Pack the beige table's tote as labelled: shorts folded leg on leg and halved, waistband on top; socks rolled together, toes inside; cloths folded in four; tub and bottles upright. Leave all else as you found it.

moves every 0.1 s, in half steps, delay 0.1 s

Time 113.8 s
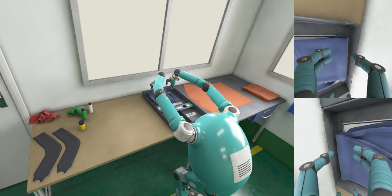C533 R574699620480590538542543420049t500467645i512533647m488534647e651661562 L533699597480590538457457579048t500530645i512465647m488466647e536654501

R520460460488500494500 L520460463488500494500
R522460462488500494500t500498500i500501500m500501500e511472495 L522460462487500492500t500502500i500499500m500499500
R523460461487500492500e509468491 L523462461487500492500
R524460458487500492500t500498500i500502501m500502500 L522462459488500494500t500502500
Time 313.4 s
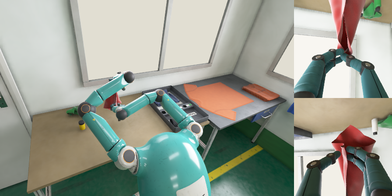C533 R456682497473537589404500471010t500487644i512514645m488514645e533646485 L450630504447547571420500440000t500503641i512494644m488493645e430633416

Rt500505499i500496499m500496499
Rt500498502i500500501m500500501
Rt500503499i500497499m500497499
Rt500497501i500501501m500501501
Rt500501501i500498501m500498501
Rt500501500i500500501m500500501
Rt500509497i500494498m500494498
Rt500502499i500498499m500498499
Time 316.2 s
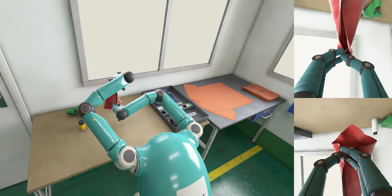C533 R456682497473537589404500471000t500496645i512502646m488504647e533646485 L450630504447547571420500440000t500503641i512494644m488493645e430633416

hold
hold
hold
hold
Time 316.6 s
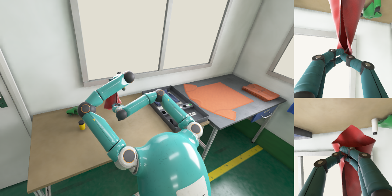C533 R456682497473537589404500471000t500496645i512502646m488504647e533646485 L450630504447547571420500440000t500503641i512494644m488493645e430633416

hold
hold
hold
hold
hold
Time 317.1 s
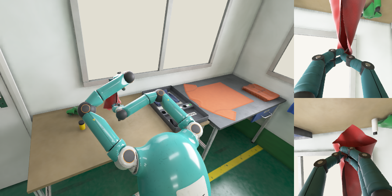C533 R456682497473537589404500471000t500496645i512502646m488504647e533646485 L450630504447547571420500440000t500503641i512494644m488493645e430633416

hold
hold
hold
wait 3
R507504502501496494500 L502502499497500500500
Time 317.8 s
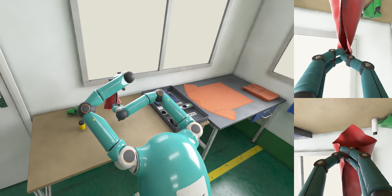C533 R456682497473537589404500471000t500496645i512502646m488504647e533646485 L450630504447547571420500440000t500503641i512494644m488493645e430633416

R514508505500494490500 L502506496
R520510507501490484500 L505510494496500498500
R526512508502488479500 L504514492495502496500
R530512510502486476500 L506514491495502496500
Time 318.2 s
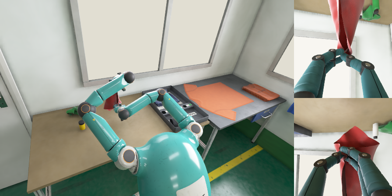C533 R460684499471540587407511464000t500496645i512502646m488504647e537645488 L451632503449550570419500441000t500503641i512494644m488493645e430634416

R530510510503486478500e530484518 L505516489495502496500
R530506510502488479500 L506516491494502495500
R530506510501488477500 L504514492494502495500
R530504510502486476500 L504514492495502496500
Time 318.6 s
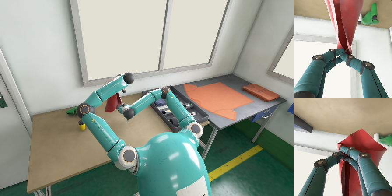C533 R468686501469544584416529454000t500496645i512501646m488504647e544642492 L452636500452555568418500442000t500503641i512494644m488493645e429634416

R531502512503486478500i500483491 L506516491495502496500
R531500512502486479500 L506514491495502496500
R533498511502486479500 L505514489495502496500
R534496512503486478500 L505514489495502496500
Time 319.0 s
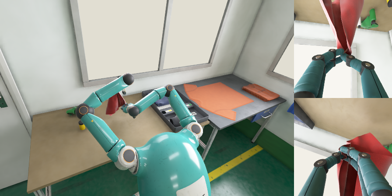C533 R474686503468547582426542447000t500496645i512501646m488504647e552640496 L453639498454558567417500444000t500503641i512494644m488493645e427635415

R535496514503484478500 L504514492495502496500
R535492514502484479500e547480510 L504516492494502495500
R538488514502484479500 L506516491492502496500e498498494
R538486514505484479500 L506514491493502498500
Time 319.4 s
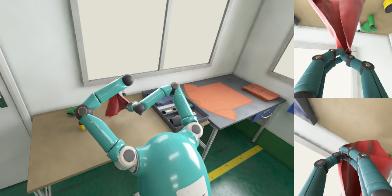C533 R482685506466551579441554440000t500497645i512500646m488504647e562636498 L454643496457563565417500445000t500503641i512495644m488493645e427636414

R538486514505484479500 L506514491495502496500
R535484514502486479500 L506516491495502496500
R531482512502486479500e545498511 L505514489495502496500
R530482510503484478500e541508515 L503514490495502496500
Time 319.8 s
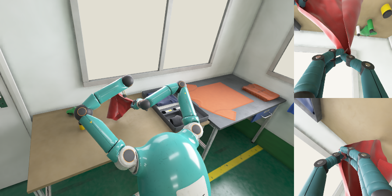C533 R490681509466555576458564435000t500497645i512500646m488504647e573634501 L455646494459566563416499446000t500503641i512495644m488493645e426636414

R528482512505484479500e538506512 L504514492495502496500
R526482508505484479500e537494503 L506514491495502496500
R522482506505484479500e534492500 L506514491495502496500
R520478503503482480500e531502505 L506514491495502496500
